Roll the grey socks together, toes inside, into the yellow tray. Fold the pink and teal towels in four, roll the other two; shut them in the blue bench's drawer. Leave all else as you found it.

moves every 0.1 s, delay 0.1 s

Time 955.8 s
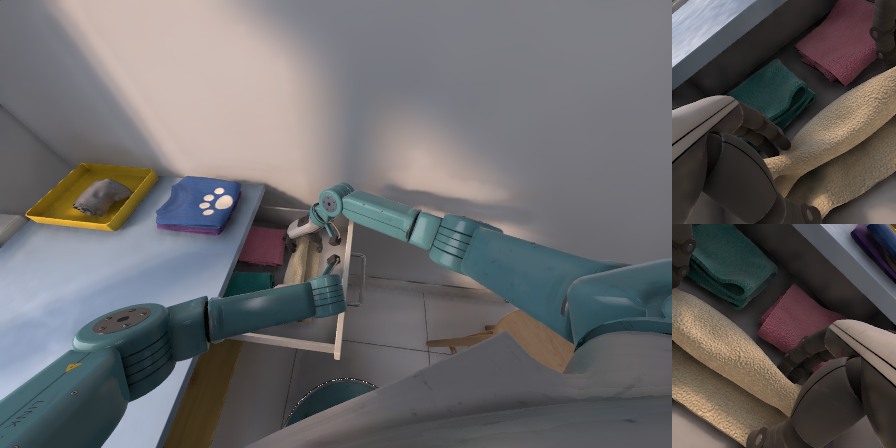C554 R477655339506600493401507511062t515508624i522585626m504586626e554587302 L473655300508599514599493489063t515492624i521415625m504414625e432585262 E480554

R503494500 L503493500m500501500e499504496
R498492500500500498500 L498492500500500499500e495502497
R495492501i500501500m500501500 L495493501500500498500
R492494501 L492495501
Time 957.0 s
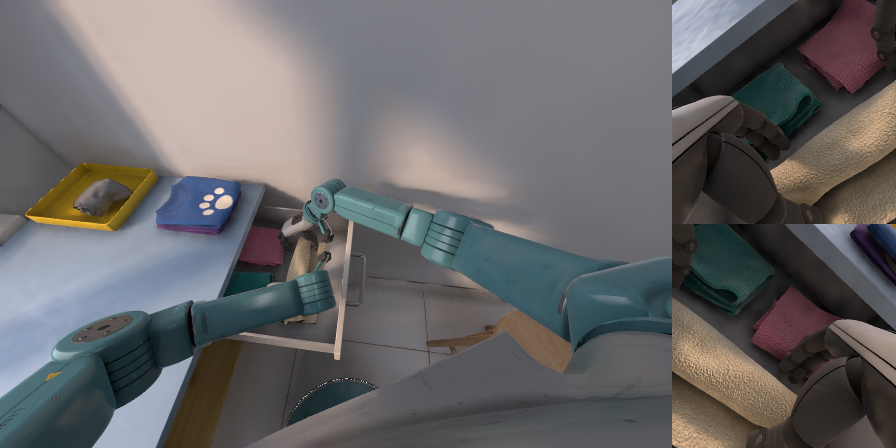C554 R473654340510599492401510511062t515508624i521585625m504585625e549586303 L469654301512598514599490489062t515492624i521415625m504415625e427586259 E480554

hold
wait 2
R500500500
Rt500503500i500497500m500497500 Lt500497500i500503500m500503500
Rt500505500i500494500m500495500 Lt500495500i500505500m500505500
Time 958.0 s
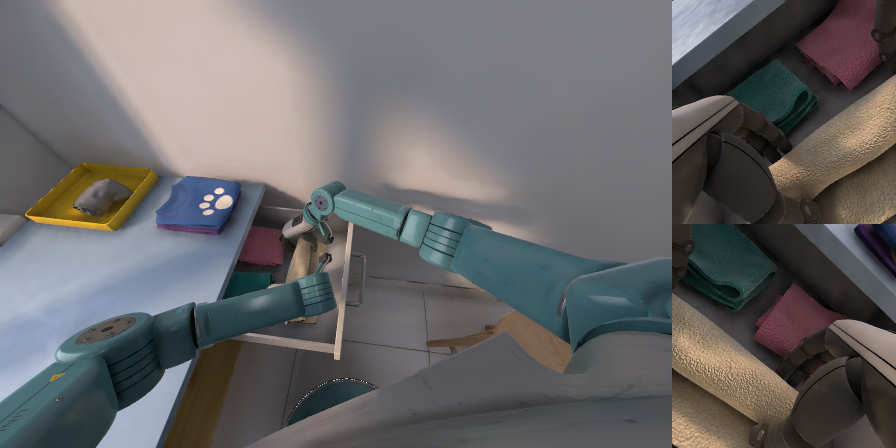C554 R473655340509599492401510511051t515513624i521579625m504579625e548586303 L469655301512598514599490489051t515487625i521421625m504421625e428587259 E480554

Rt500504500i500495500m500495500 Lt500496500i500505500m500505500
Rt500504500i500495500m500495500 Lt500496500i500505500m500505500
Rt500504500i500496500m500495500 Lt500496500i500505500m500505500
Rt500504500i500496500m500495500 L500500500500500501500t500496500i500505500m500505500
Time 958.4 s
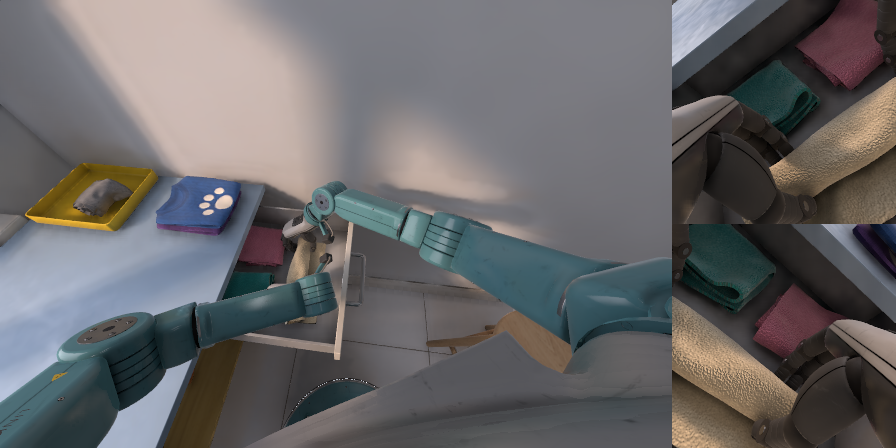C554 R473655340509599491401510511040t515518624i521572625m504573625e548586303 L469655301511598514599491489040t515482625i521427626m504428625e428587259 E480554

R500500500500500501500t500504500i500496500m500495500 Lt500495500i500506500m500505500
Rt500505500i500496500m500495500 Lt500495500i500506500m500505500
R500500500t500505500i500496500m500495500 Lt500495500i500506500m500505500
Rt500505500i500496500m500495500 Lt500495500i500506500m500505500
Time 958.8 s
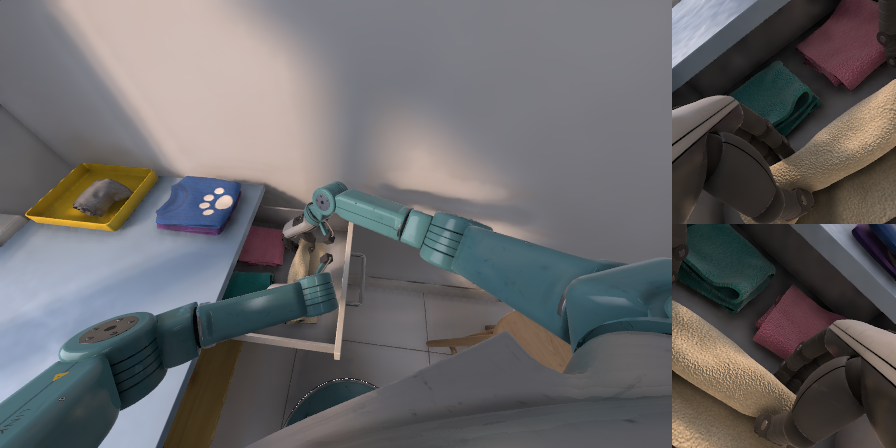C554 R473655339508599491401509511029t515523625i521568625m504567625e549586303 L469655301510598514599492489028t516477625i521434626m504434625e428587259 E480554

Rt500505500i500496500m500495500 L500500500500500501500t500495500i500506500m500505500
R500499500499500501500t500505500i500495500m500495500 Lt500495500i500506500m500505500
Rt500505500i500495500m500495500 L500499500t500494500i500506500m500505500
Rt500505500i500495500m500495500 Lt499494500i500507500m500505500
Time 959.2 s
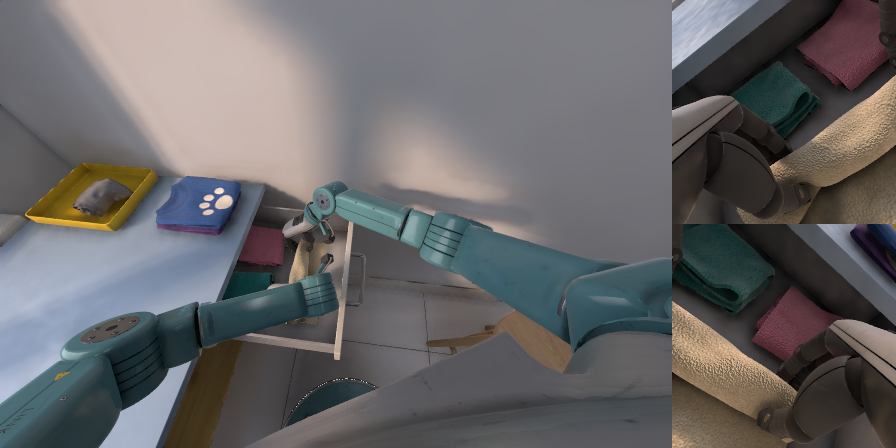C554 R473655339507599491401508511018t515528625i521562625m504561625e549586303 L469655301509599514599492489016t516471625i521441626m504440625e429587259 E480554

Rt500505500i500495500m500495500 Lt499494500i500507500m500505500
R499499500t500506500i500495500m500495500 L499499500500500501500t500493500i500508499m500506500
R499499500500500501500t500507500i500494500m500494500 Lt500492499i500509498m500506500
Rt500508499i500494499m500494499 Lt500496499m500506500
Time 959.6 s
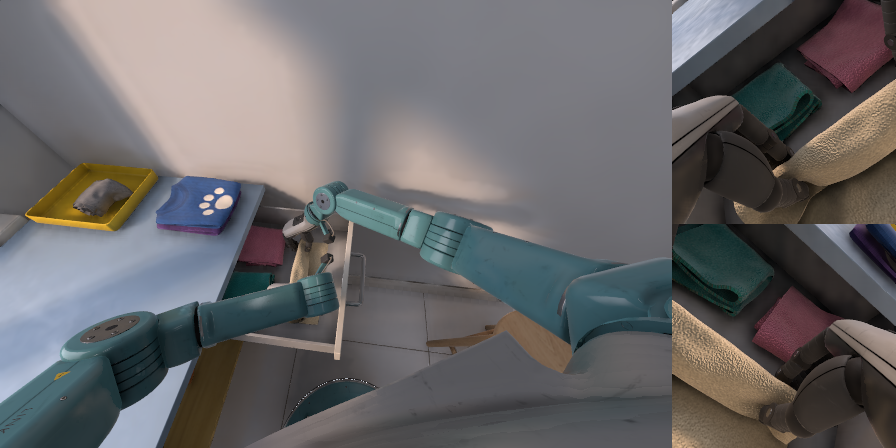C554 R473654339507599490401508511010t515532625i521558626m504556626e549586303 L469654301508599514599493489007t515468626i521446627m504445626e429587259 E480554

Rt500504499i500492499m501493499 Li500504499m500507499
Ri500492499m501492499 Lt500490498i499506498m501503498
Rt500509498i500496499m501497499 Lt501484496i499508497m501503497
Rt501516496i499494497m500496497 Lt501480495i499511496m501504497
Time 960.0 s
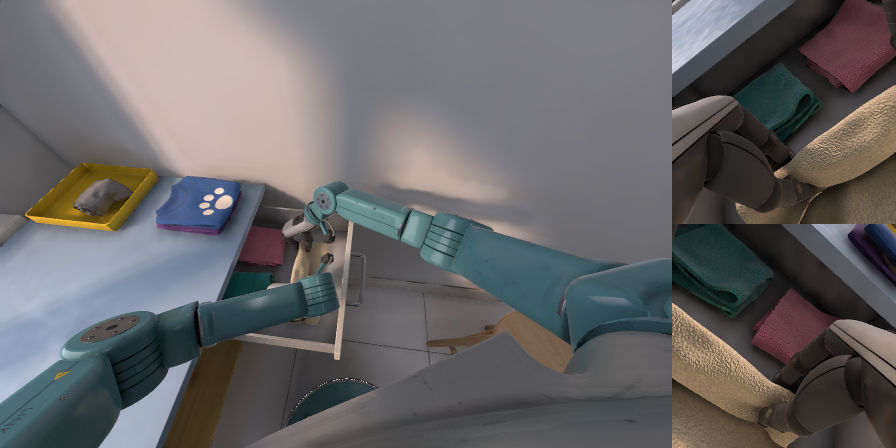C554 R473654339506599490401507511008t515529626i521554627m504552627e549586303 L469654301508599514599493489006t515469626i522448626m504448626e429587259 E480554

Rt501522494i499491496m500495496 Lt501481494
Rt502523494i499491496m500493497
Ri500492496 Li498511495m500506497
R499498501 L499498501
R497495501500500499500 L497495501500500499500
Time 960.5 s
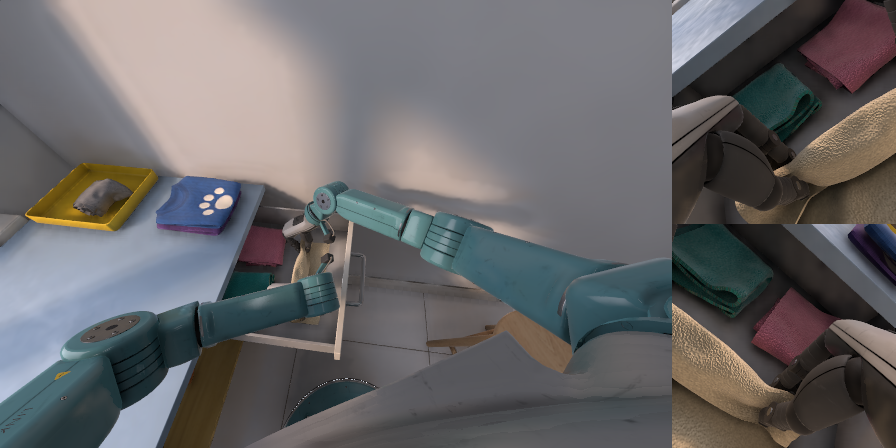C554 R473654339506599490401507511006t514531626i521552626m504552627e549586303 L469654301508599514599493489004t516467626i523449626m504447626e429587259 E480554

R495491501500500498500i499491496m501492496 L494491501500500498500i497512496
R493488500500500497500t502523493 L492489501500500497500
R490489500 L489489501
R487491501 L487492501e485493501
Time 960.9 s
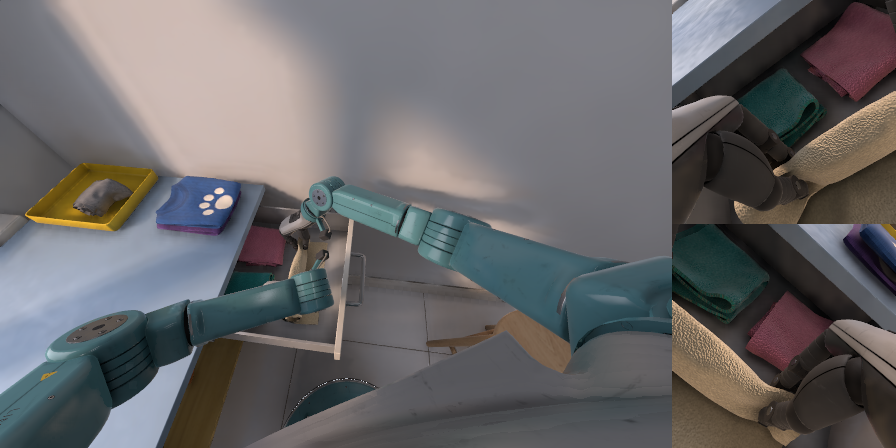C554 R471651340509599490401510511006t515531626i522551626m504552627e547585304 L467651301511598514599491489004t515467625i521448626m504448626e425586259 E480554

R485494502 L486494502
R485495502 L485495502
R484496502 L484495502
R485497502 L484497502
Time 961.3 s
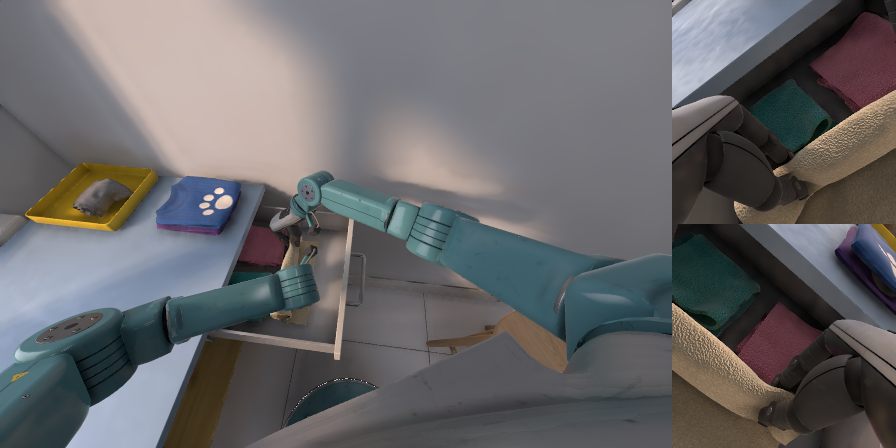C554 R465648340509599490401510511006t515530626i522551626m504552627e542583305 L461648302511598514599490489004t515467625i521448626m504448626e419583259 E480554

R484498502 L484499502
R484500501 L484500502
R485503501 L485503501
R487505502500500501500 L488505501500500501500
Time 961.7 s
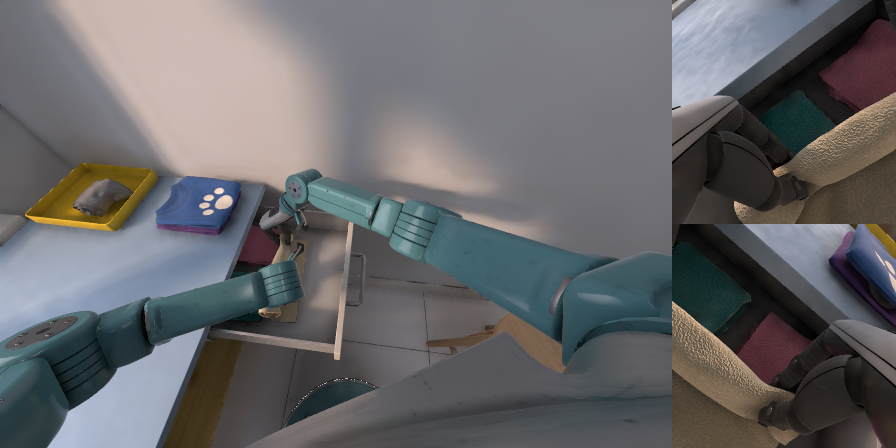C554 R458647341509599490401510511006t515530626i522551626m504552627e533580304 L454647302511598514599490489004t515467625i521448626m504448626e414582258 E480554

R492507501500500502500 L492507501500500502500
R497507501501500503500 L497508500500500503500
R501506500 L500506499
R501503500
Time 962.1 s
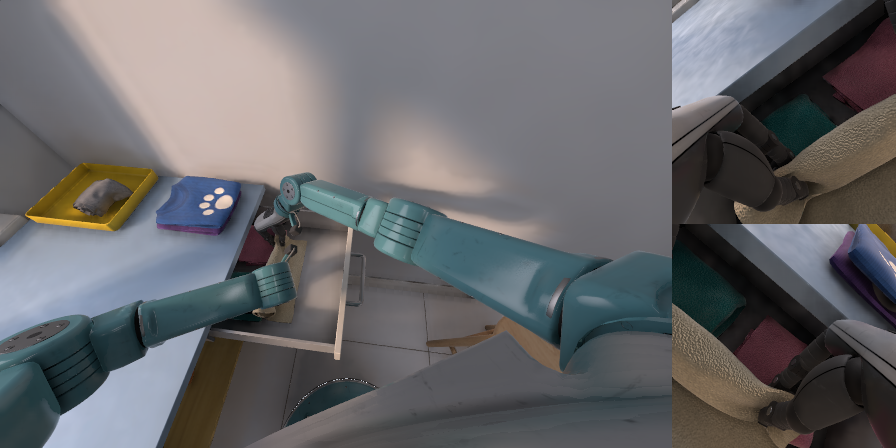C554 R455650341507599490401508511006t515531626i522551626m504552627e528578303 L451650303509599514599493489004t515467625i521448626m504448626e413582257 E480554

hold
hold
hold
R502500500500500503500 L502500500500500502500
R503500500501500506500 L504500500501500505500
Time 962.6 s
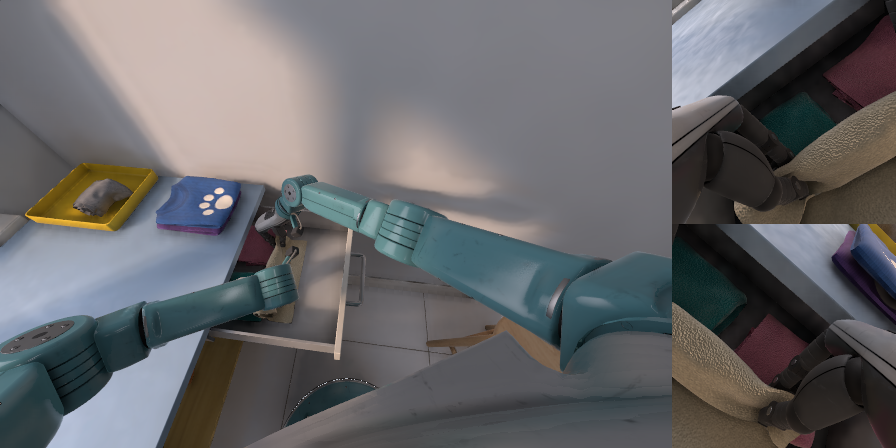C554 R455651341506599491401507511006t515531626i522551626m504552627e528579303 L451651303508599514599493489004t515467625i521448626m504448626e413583257 E480554

R506500500501500509500 L507499500501500509500
R507499499501500512500 L509499499501500511500e522501510
R509500499501500513500 L509500499501500511500
R510500499501500513500 L509500499502500511500
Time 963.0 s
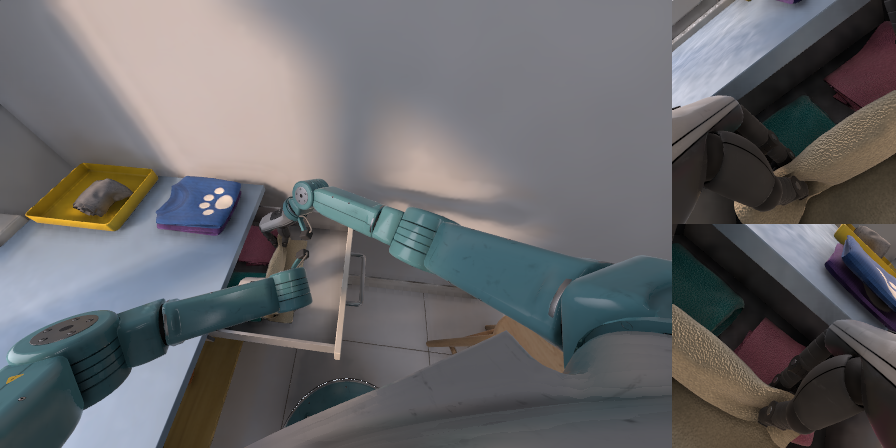C554 R457650341494600492401495511006t515531626i522551626m504552627e536584302 L453650302497599515599504489004t515467625i521448626m504448626e420583259 E480554

R510501498501500513500 L510501498501500511500
R510502498502500513500 L510502499501500510500
R511503499502500512500 L510503499501500508500e522500506
R510503500501500510500 L509503499501500506500e519496507
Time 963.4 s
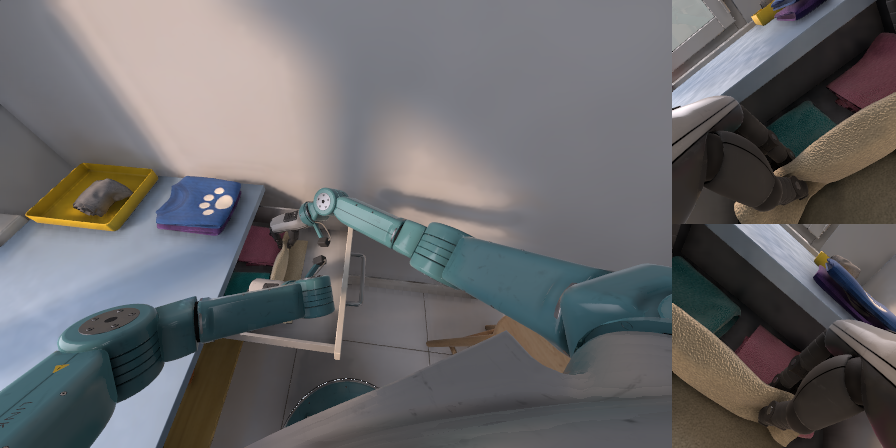C554 R460651341476597494403476511006t515531626i522551626m504552627e546590298 L456651302482597517597520489004t515467625i521448626m504448626e430585261 E480554

R509503500501500509500 L508503499501500504500e516497505
R509504499501500507500 L508503499500500503500
R509506498500500505500 L508504499
R507505499500500504500 L507505499500500501500
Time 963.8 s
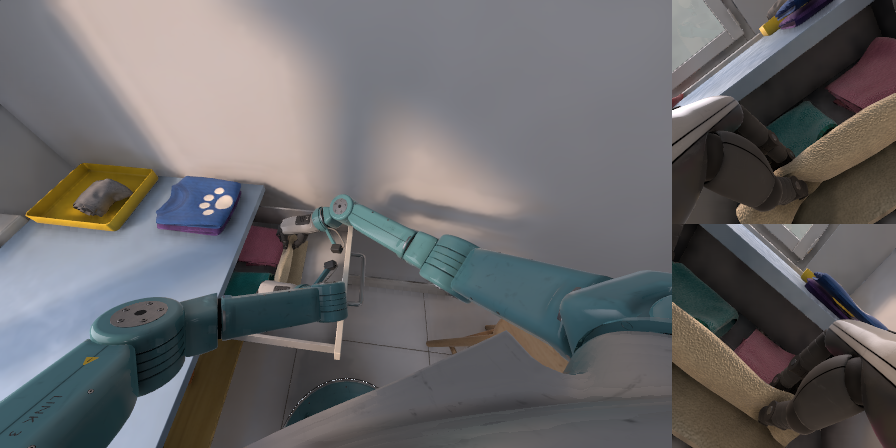C554 R463652341464593496407465511006t515531626i522552626m504552627e550594294 L459652302476595518596526490004t515467625i521448626m504448626e437584263 E480554

R505505499 L505505499e507507494
R504503500 L503503499e504507493
R502502500 L502502500e502504496
hold
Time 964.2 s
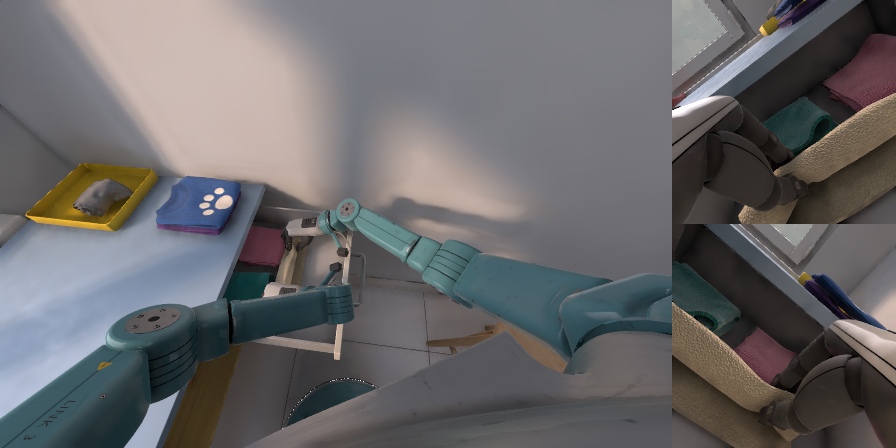C554 R466654340460592496409461511006t515531626i522552626m504553627e551595293 L462654302474595518596528490004t515467625i521448626m504448626e440586262 E480554

hold
hold
R500501500500500497500t501519495i499494498m500495497 L500500500500500499500t501485496i500509497m501503498
R500502500500500495500t501507497i500507500m500506498 L500501500500500497500t501496498i501495500m500493499e495503497
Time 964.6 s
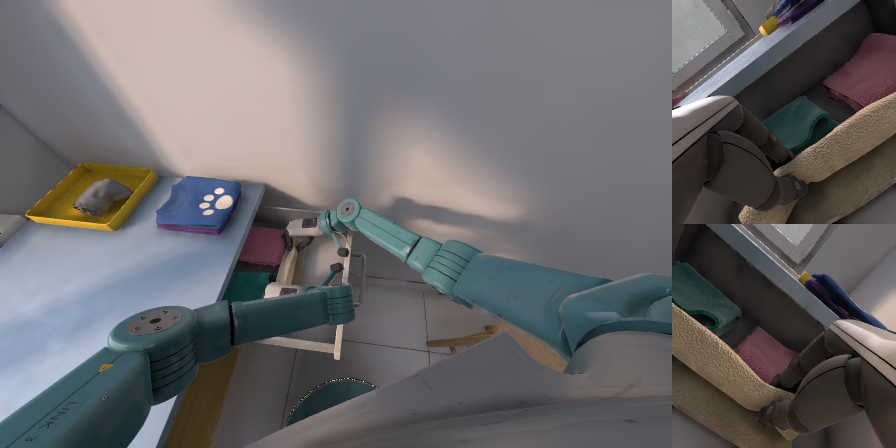C554 R466654340461592496408461511006t515531626i522552626m504553627e551595293 L462654302475595518596528490004t515467625i521448626m504447626e440587261 E480554

R500501500499500495500t500493498i499517500m500514499e502495507 L501501500499500496500t500509499i500484500m500486499e494505495
R501501500499500494500t500487499i499518500m500516499 L501501499499500496500t500514499i499483499m500483500e494505495
R501500500499500494500t500485499i499518498m500515499 L502501499500500496500t500515499i499480497m500486500e495504495
R501500500499500494500t500492500i500509499 L502501499500500496500t500508500i500488498m500491500e496504495
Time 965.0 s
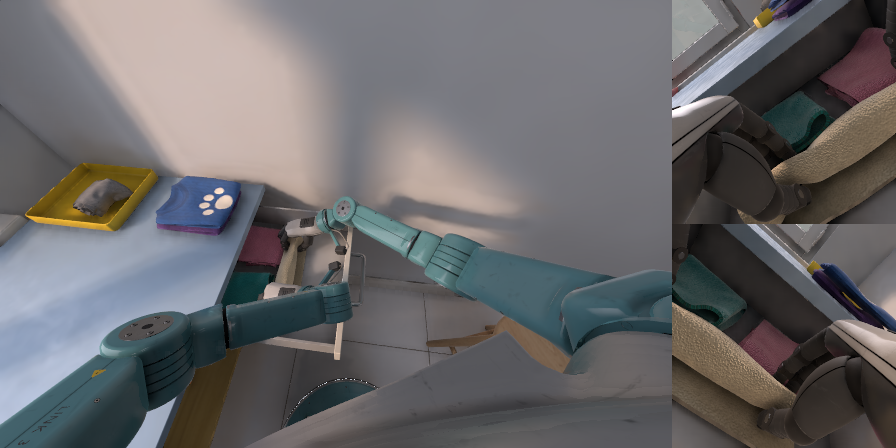C554 R467655340469595495405470511029t515524625i521569627m504568626e552593295 L463654301480596517597522489028t515476625i521434626m504432625e438588260 E480554

R501500500499500494500i500503499 L502501500500500496500t500502500i500494500e496504495
R501500500500500494500 L502500500499500496500e496504495
R501500500500500494500 L502500500499500497500i500501500e497504495
R502499500499500494500 L502500500500500497500i500501500e497504495
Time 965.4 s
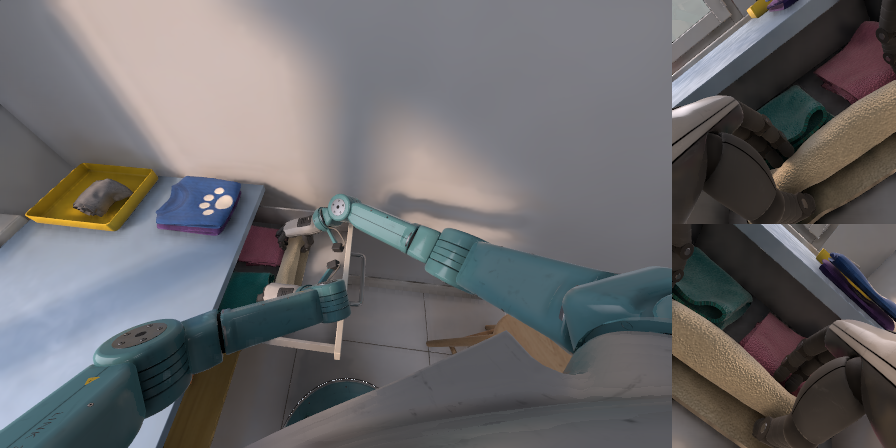C554 R467655340477597494403478511041t515519625i521575625m504574625e552592297 L464654301486598516598516490041t515481624i521425625m504426625e436590258 E480554

R502500500499500494500 L503500499500500496500e497505494
R502500500499500495500t500501500 L503500499500500496500e496504494
R502499499499499495500 L502500500500500496500
R503499499499500494500 L503500500500500496500
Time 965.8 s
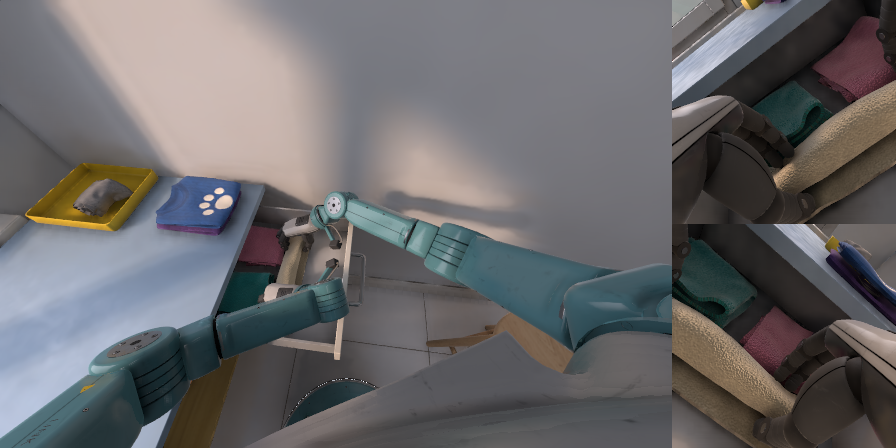C554 R469655340485599493402486511040t515519625i521575625m504574625e551590299 L465654301491598516599511489040t515481624i521426625m504426625e435592256 E480554

R504499500500500494500 L503499500499500496500
R504499500500500494500 L502499499499500497500
R503499500 L501499500500500498500
L501500500
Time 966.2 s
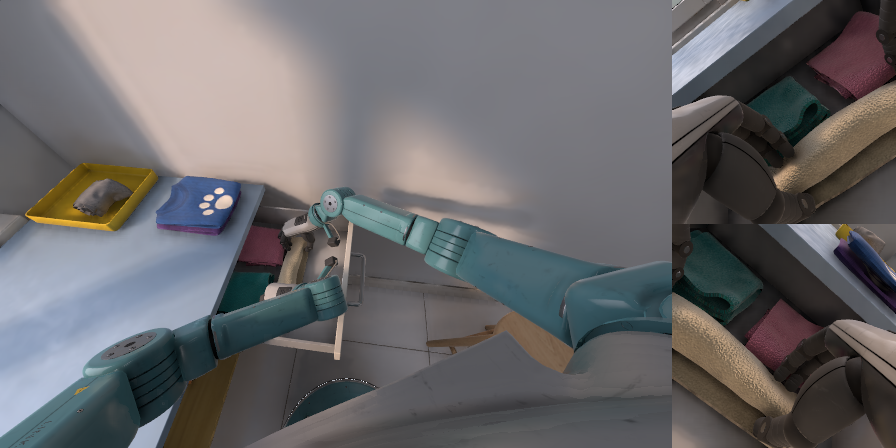C554 R470654340494600492401494511040t515519625i521575625m504574625e551589301 L466654301496599516599506489040t515481624i521426625m504426625e434592255 E480554

hold
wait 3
R500498500 L500498500
R499494500499500499500 L500495500500500499500
R500491500 L499491500
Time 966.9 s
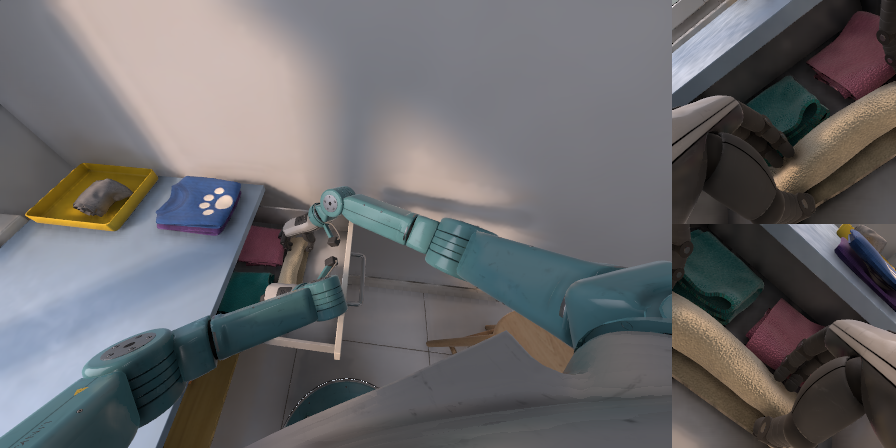C554 R471654340494600492401495511040t515519625i521575625m504574625e552588301 L467654301496599516599505489040t515481624i521426625m504426625e434592255 E480554

R500488500500500499500 L500488500500500499500
R501487500500500498500 L500487500500500499500e494494506
R500487500 L500487501499500498500e492490510
R499487500500500499500 L500487501e492486513
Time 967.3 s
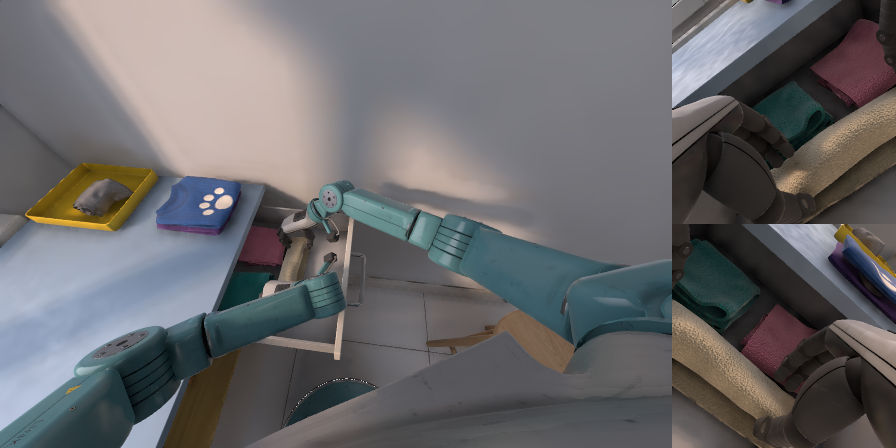C554 R471649340496600492401497511040t515519625i521575625m504574625e553587302 L467649301498599516599504489040t515481624i521426625m504426625e431591256 E480554

R500487500500500499500 L500487500500500499500e492482515
R500487500500500498500 L500487500500500499500e492482515
R500488500 L500488500e493485512
R500490500 L500490500499500499500e495489508
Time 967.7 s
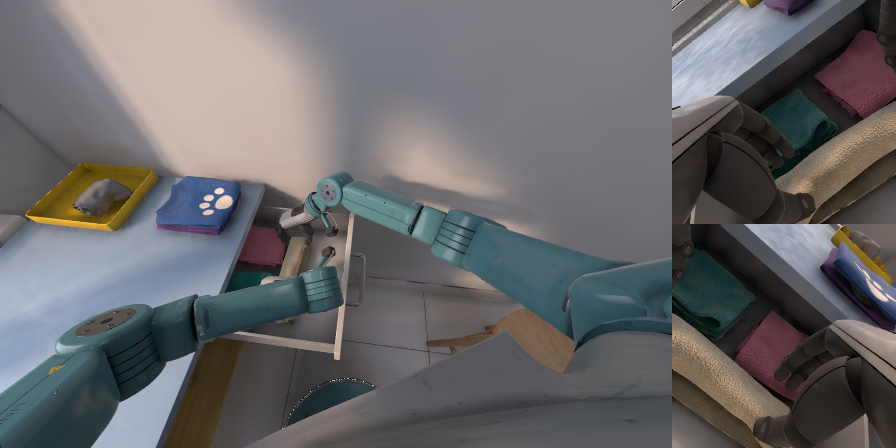C554 R471644340498600492401499511040t515519625i521575625m504574625e554586304 L467644301500599516599502489040t515481624i521426625m504426625e428584262 E480554

R500492500499500499500 L500493500e496492505
L500496500
hold
hold
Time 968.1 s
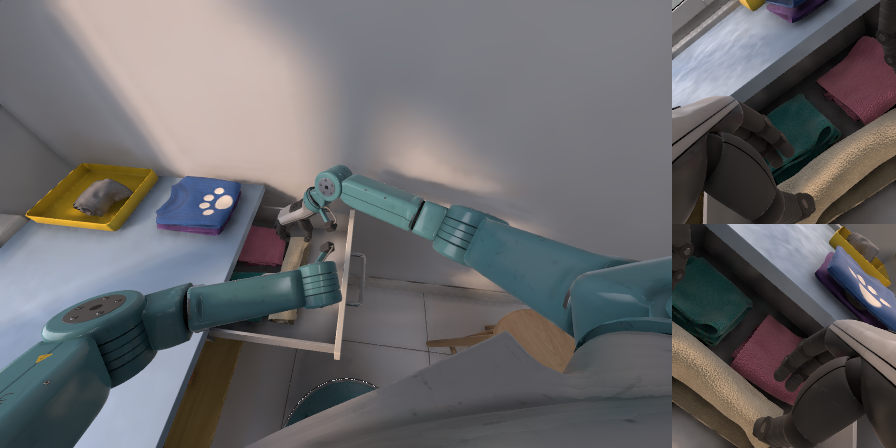C554 R471641340499600491401500511040t515519625i521575625m504574625e555584305 L467641301501599515599501489040t515481624i521426625m504426625e427581265 E480554

hold
R500502500t500494500i500505500m500506500 L501503499500500499500t500506500i500494500m500494500
R501505500t500489500i500511500m500511500 L501506498t500511500i500489500m500489500
R502508500501500499500t500487500i500513500m500513500 L501508498500500498500t500513500i500487500m500487500
R503510500501500498500 L501510497
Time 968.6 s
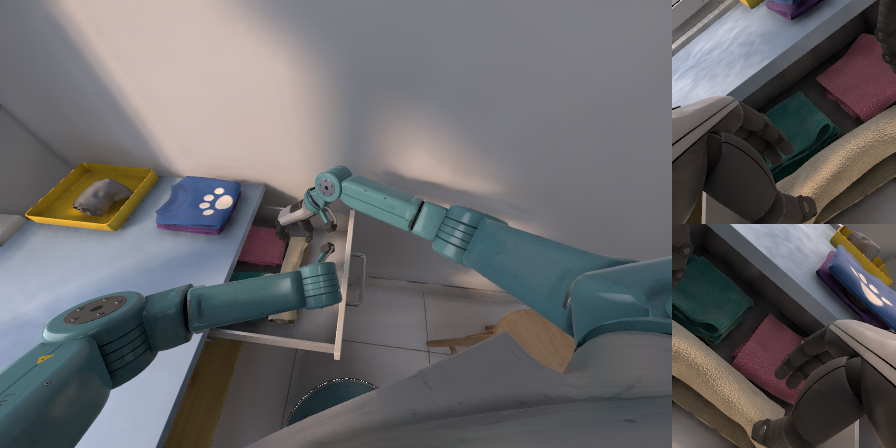C554 R471642340499600491401500511050t515515625i521580625m504580625e554585305 L467642301502599515599500489051t515486624i521420625m504420625e427581264 E480554

R503511500500500498500 L501512497500500498500
R503511500500500498500i500501500 L502512497500500498500i500499500
R503512500501500498500 L502512497500500498500
R504512500501500498500 L502512497500500498500
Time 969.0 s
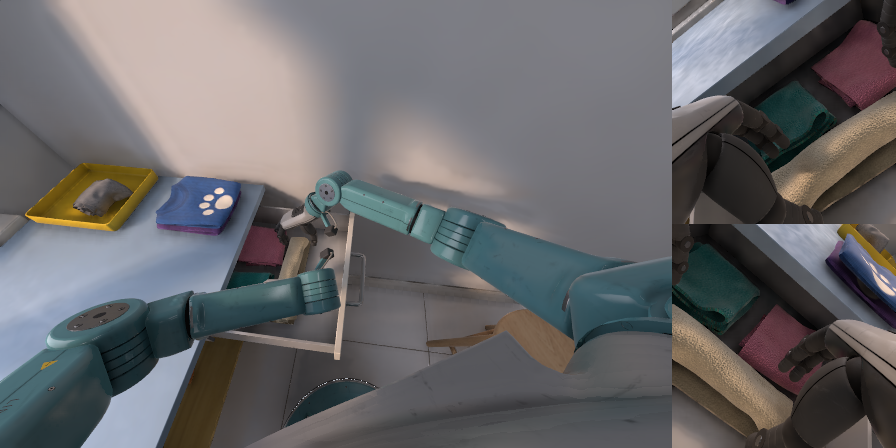C554 R472645340502600491401503511067t515506625i521588625m504588625e554585304 L468646300504599515599497489068t515494624i521412625m504412625e427583262 E480554

R503511500500500498500 L501512498499500498500
R502511501500500498500 L501512499
R501511500 L501512499500500499500
R501511500500500499500 L503510499
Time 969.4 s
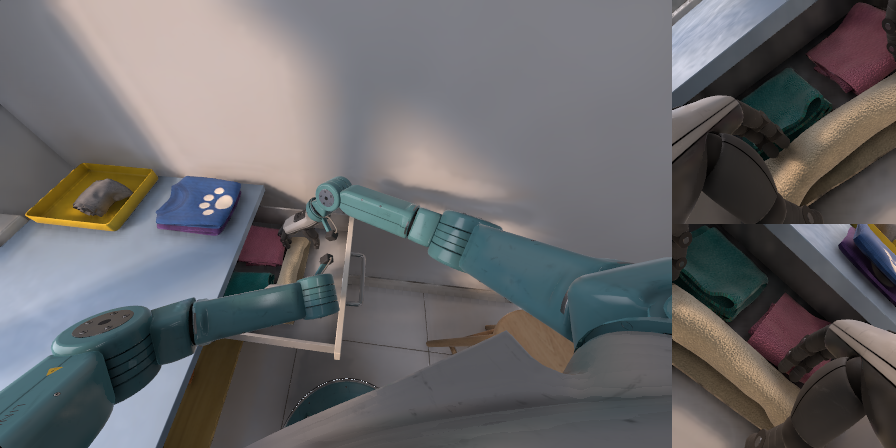C554 R474651340505600492401506511068t515505625i521588625m504588625e552586303 L468652298507599514599494489068t515495624i521412625m504412625e427585261 E480554

R505508499 L506506499500500499500e505500501
R509504499 L510503499
R512502499 L513501499
R511501499 L512500499
